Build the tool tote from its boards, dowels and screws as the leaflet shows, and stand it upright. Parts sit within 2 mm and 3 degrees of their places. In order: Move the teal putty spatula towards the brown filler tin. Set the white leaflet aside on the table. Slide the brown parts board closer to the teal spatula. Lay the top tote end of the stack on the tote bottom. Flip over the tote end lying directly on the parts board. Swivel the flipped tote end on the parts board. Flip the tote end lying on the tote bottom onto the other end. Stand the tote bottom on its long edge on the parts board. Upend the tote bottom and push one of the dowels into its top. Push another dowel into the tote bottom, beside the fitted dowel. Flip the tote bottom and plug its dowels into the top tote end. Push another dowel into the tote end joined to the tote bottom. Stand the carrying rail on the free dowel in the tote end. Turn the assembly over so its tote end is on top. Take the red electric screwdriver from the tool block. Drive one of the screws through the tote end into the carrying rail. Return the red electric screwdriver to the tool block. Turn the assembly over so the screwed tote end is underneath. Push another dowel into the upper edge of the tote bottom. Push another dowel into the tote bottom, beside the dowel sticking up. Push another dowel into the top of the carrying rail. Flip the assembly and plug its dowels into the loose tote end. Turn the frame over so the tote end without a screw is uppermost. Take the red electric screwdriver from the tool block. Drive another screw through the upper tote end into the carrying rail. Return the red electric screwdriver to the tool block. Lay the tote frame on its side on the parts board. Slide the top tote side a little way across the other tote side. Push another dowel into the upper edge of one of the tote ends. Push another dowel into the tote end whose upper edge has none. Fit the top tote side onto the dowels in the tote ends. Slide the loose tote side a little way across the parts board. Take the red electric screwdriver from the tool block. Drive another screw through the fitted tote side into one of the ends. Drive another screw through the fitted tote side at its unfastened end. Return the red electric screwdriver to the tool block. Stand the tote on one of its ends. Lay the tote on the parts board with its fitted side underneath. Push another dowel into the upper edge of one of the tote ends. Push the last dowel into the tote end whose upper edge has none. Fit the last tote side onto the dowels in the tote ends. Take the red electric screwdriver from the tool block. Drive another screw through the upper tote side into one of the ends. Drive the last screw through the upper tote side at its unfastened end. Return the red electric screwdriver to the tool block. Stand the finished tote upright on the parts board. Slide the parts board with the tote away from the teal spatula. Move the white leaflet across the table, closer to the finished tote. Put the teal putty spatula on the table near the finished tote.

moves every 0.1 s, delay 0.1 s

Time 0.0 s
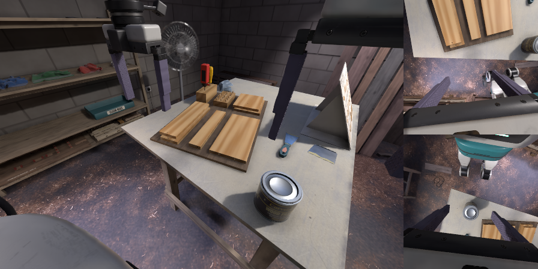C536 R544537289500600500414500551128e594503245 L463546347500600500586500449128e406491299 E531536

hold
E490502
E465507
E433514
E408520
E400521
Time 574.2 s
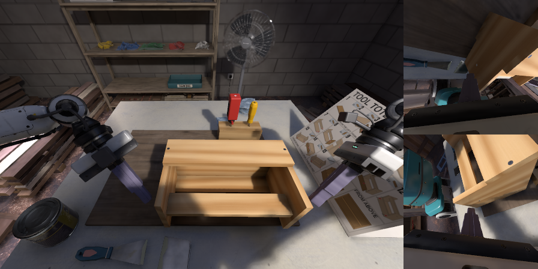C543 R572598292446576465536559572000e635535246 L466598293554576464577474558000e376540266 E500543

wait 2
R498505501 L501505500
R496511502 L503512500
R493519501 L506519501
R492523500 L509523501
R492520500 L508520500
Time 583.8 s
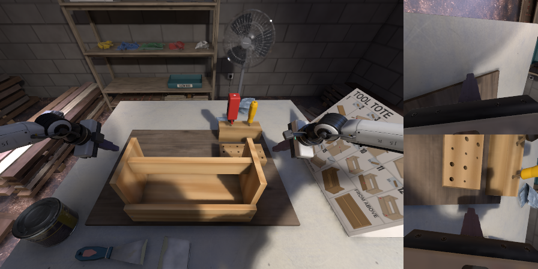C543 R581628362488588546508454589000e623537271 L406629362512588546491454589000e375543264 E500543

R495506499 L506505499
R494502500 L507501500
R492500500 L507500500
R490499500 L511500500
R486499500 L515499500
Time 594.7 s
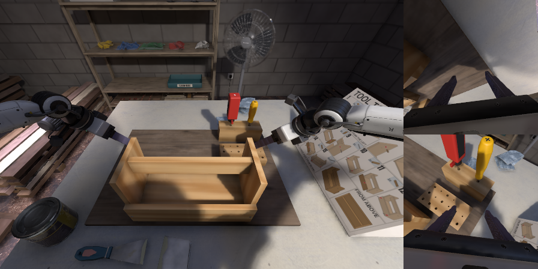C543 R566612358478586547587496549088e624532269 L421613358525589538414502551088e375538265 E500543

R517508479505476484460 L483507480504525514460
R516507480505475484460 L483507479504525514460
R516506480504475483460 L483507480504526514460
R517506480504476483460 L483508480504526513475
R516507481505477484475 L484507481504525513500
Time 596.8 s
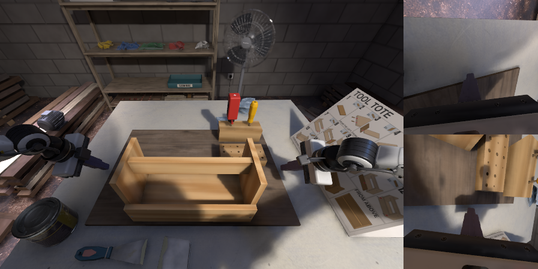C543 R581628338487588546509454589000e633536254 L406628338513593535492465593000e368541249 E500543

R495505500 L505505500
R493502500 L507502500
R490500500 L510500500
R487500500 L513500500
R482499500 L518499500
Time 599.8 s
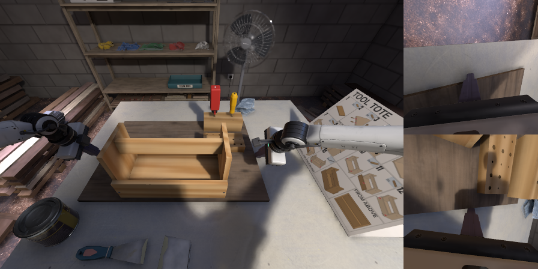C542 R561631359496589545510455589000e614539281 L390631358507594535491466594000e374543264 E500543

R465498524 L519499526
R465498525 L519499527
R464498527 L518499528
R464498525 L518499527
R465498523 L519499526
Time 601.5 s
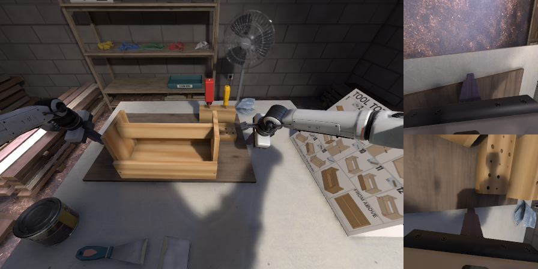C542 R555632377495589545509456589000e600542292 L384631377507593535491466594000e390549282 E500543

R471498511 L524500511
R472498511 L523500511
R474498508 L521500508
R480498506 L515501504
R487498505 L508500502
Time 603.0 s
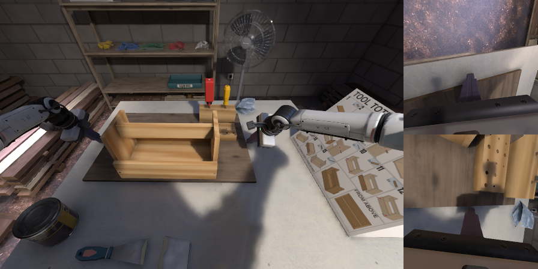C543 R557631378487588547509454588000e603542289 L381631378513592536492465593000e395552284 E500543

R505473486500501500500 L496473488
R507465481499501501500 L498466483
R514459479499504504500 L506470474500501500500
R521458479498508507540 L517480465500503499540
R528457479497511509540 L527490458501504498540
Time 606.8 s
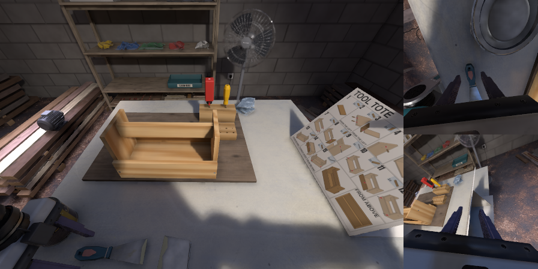C543 R648564331462566565586550499050e639539223 L424624270524597501497500600062e364538213 E500543

R490518517 L503512500
R492514514 L502509500
R495510510 L501506500
R497505504 L501503500
R499501501
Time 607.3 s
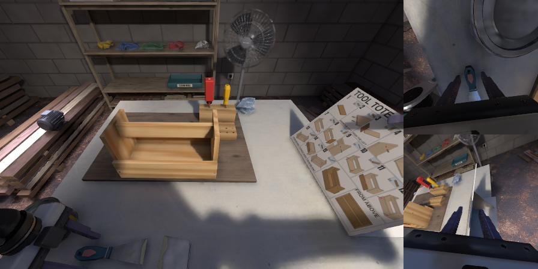C543 R643573339462566565586550499050e639537227 L425630270524597501497500600062e363538216 E500543

hold
R500500500500500500460 L500500500500500499460
R500500500500500500460 L500500500500500500460
R500500500500500500460 L500500500500500500460
hold
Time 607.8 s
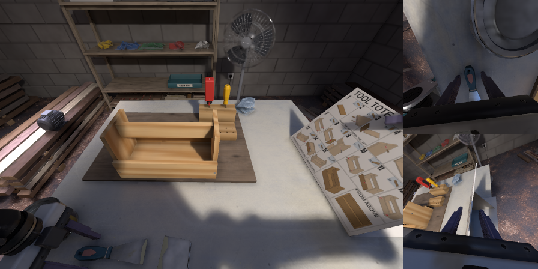C543 R643573340462566565586550499050e639537227 L425630270524597501497500600062e363538217 E500543

hold
R500500500500499500471 L500500500500500500473
hold
R500500500
hold
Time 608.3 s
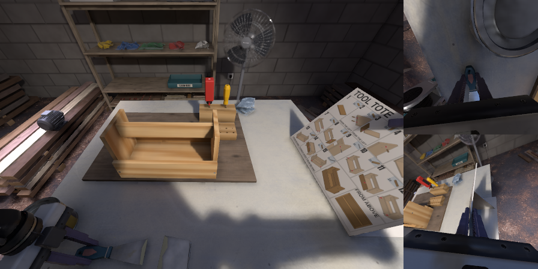C543 R643573340462566565586550499010e639537228 L425630270524597501497500600030e363538216 E500543

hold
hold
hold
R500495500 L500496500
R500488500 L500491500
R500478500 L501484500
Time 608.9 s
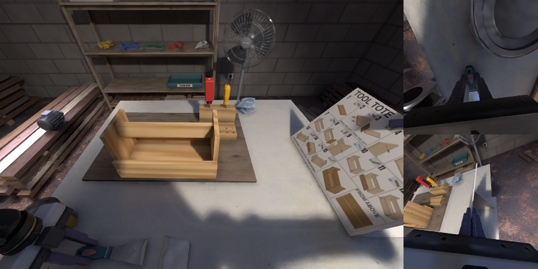C543 R643573339462567564587550499003e639537227 L425630270524597501497500600029e363538216 E500543

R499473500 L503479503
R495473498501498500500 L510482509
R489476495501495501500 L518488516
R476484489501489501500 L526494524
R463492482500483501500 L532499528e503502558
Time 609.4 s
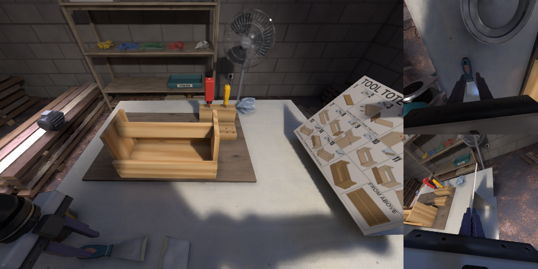C543 R641560338460567563587550503003e639536230 L429621274524597501497500600025e363538221 E500543

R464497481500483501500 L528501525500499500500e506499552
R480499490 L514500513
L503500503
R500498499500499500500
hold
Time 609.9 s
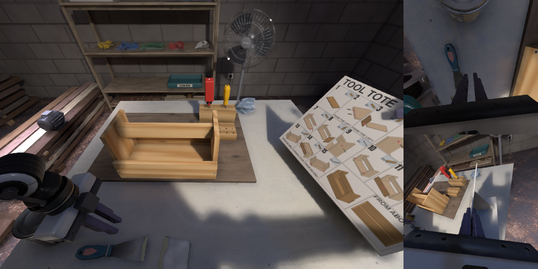C543 R628559332448566554584550520003e639536228 L440621284524597501497500600016e365539240 E500543

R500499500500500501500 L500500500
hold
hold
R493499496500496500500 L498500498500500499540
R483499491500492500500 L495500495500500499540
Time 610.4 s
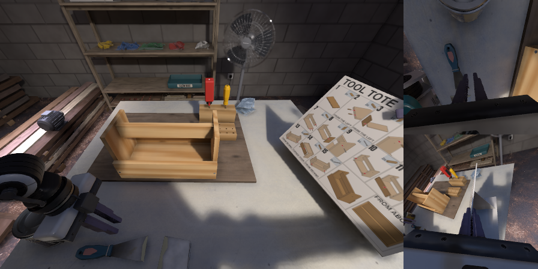C543 R628559332447566553584550521003e639536228 L440621284524597501497500600016e365539240 E500543

R471499484500487501500 L491500490500499498540
R461500478499481501500 L488501486500499497540
R457500476499479501500 L487501485500499496540
R456499476500478500500 L486500485500499496531
R456499475500478500500 L486500485500499497500
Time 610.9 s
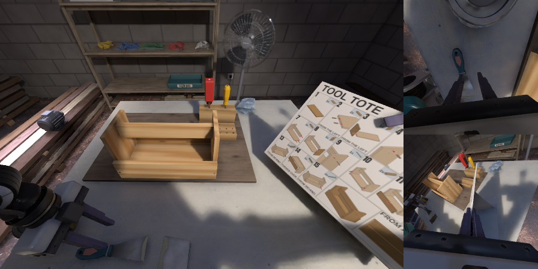C543 R611559323435566536575550543003e639536228 L435621278529596501495500600052e363539227 E500543

R456499475500478501500 L487501485500499497500
R457500475499478501500 L490503488500499497500
R457500475499478500500 L494506491
R458500475500478500500 L499511496500500499500
R458499474500478501500 L503514499
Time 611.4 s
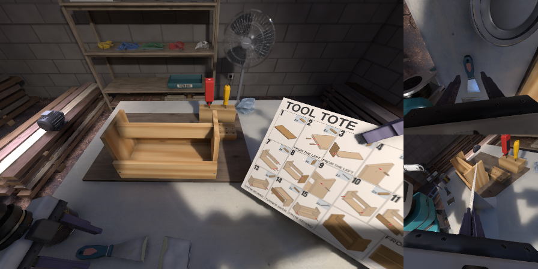C543 R587559309426567506550550571003e638535232 L429623271534594502493500600062e364538212 E500543

R459499475499479501500 L505515500
R460500475499479500500e495491520 L506515500
R460500475499478500500 L504512500
R462500476500479500500 L502507500
R467504479500482500500 L501503500
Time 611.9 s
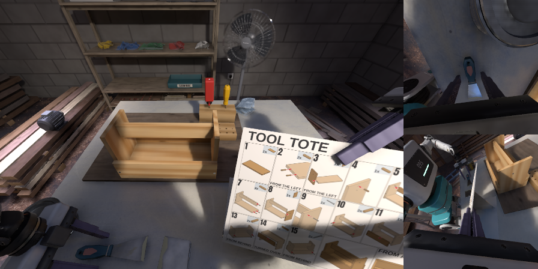C543 R564559295430566475516550585003e636531243 L432630271534594502494500600062e363538217 E500543

R474507484499486501500 L501501500
R484512490499491500500
R492517495500496500500
R497520498500499500500 L500500500
R500521499
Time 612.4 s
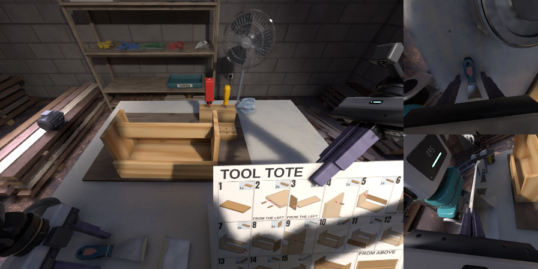C543 R552565287437566460496549587003e634530251 L432631271534594502494500600062e363539217 E500543

R500519500
R500515500
R501510500
R501506500
hold
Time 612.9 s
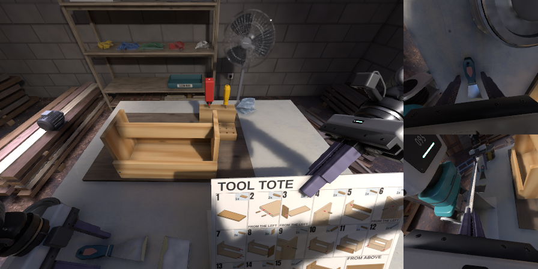C543 R552574287437566459496550587003e634533251 L432631271534594502494500600062e363539218 E500543

hold
hold
R500504500500500500540 L500500500500500500460
R500503500500500500540 L500499500500500500460
R500502500500500500540 L500496500500500500460
R500499500500500500532 L500491501
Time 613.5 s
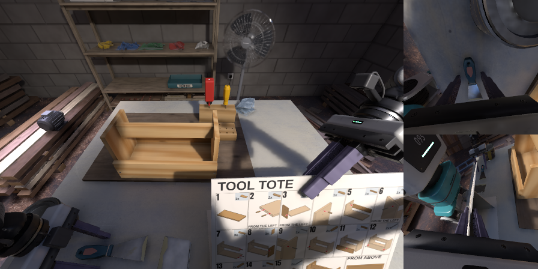C543 R552574287438566459496550587024e634533251 L432631271534594502494500600062e363539217 E500543

R500497500 L500484500500500500460
R501498501 L501479500
R504495503 L507481506
R509490506 L513486512
R516483511 L521492520
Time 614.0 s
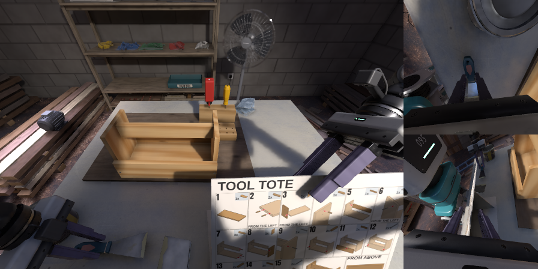C543 R553572287438567459496550587045e634533251 L434622273534594502493500600028e363538216 E500543

R522477515e498490503 L528497527500501500500
R525475519501499499500 L532499530
R526476523502499496500 L532499530e511500557
R527480531506500490500 L532500530
R528485539510500484540 L531500529501501500500
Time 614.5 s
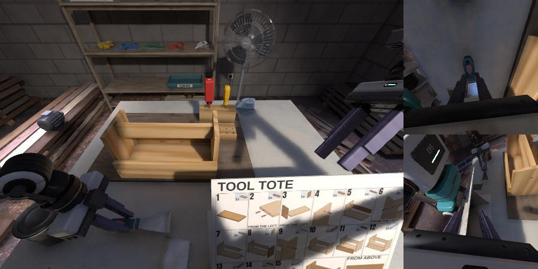C543 R566560298441570461498548588045e632528254 L450621288534594502495500600028e366540243 E500543

R527489544512500481540 L527503525
R525491544513500480540 L522506521
R518493534510500484540 L516510515
R511496522507500490538 L509515509
R506499511504500495500 L504518504
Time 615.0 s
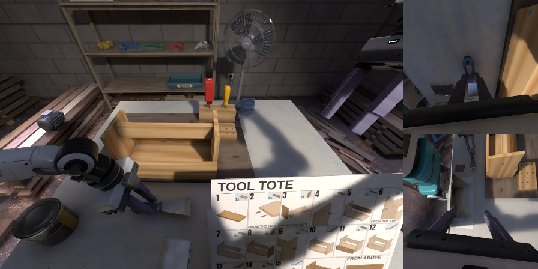C543 R578555319465591477510528595095e624519266 L462625299534594501496500600028e375541264 E500543

L501517501
L499512499
L498509499
hold
hold
hold
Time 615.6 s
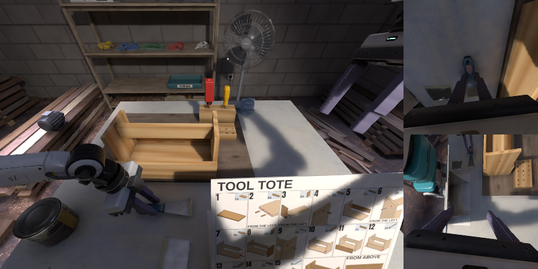C543 R579555320468592479511526596101e622518267 L463629301534594502495499600028e376544266 E500543

hold
hold
R499500502
hold
R499500502
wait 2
L499507499499500500535e501499502
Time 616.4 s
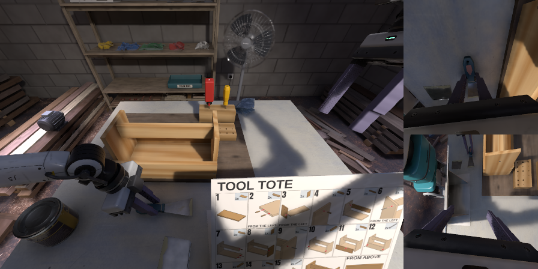C543 R579554321468592479511526596101e622518268 L463629301534594502496499600028e376544266 E500543

L499505499
L499503499
L499501499
L499500499
L499498500
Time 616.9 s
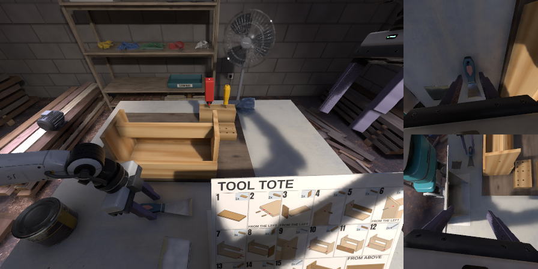C543 R579554321468592479511526596101e622517268 L463629300534594501495500600061e376543266 E500543

L497493500
L495486500
L491476499
L487467499
L483462500
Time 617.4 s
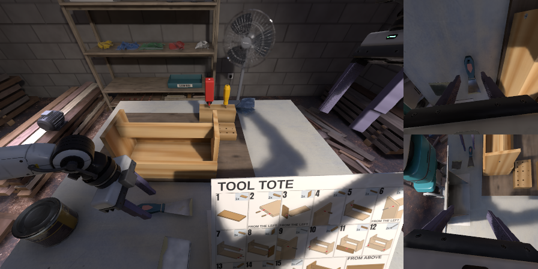C543 R579554321468592479511526596101e622517268 L459621300534594502495500600063e374540263 E500543

L479460500500500500538
L473459501
L467459501
L463458502
L461458502
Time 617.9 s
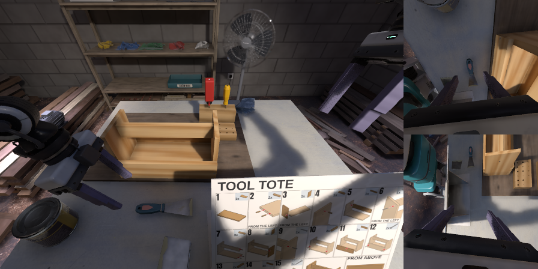C543 R579554321468592479511526596101e622517268 L445598300535594502495499600088e367535249 E500543

L461458502
L461458502
L462459502
L466463502
L475473501
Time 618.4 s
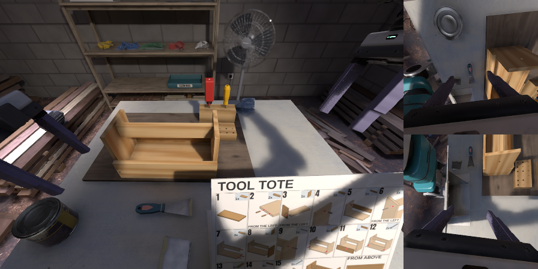C543 R579554321468592479511526596101e622517268 L424574301535594502495499600101e364533237 E500543

L484484501
L492493501
hold
hold
L500500501500500501500
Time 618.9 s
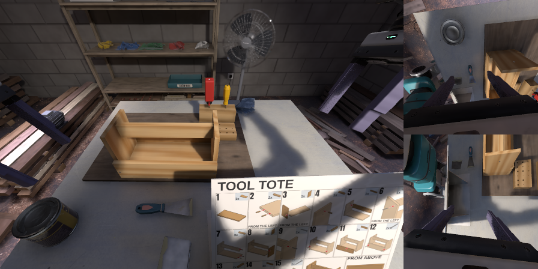C543 R579554321468592479511526596101e622517268 L418568301535594502495500600101e364532237 E500543

hold
L500500500
hold
hold
hold
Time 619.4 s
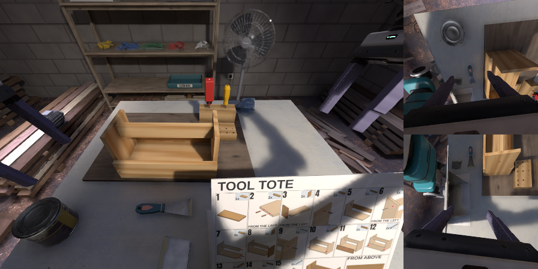C543 R579554321468592479511526596101e622517268 L418568301534594502495500600101e364532237 E500543

hold
hold
hold
hold
hold
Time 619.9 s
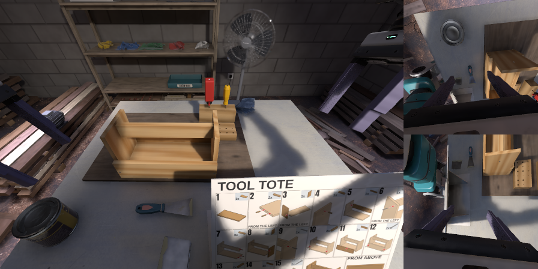C543 R579554321468592479511526596101e622517268 L418568301534594502495500600101e364532237 E500543

done
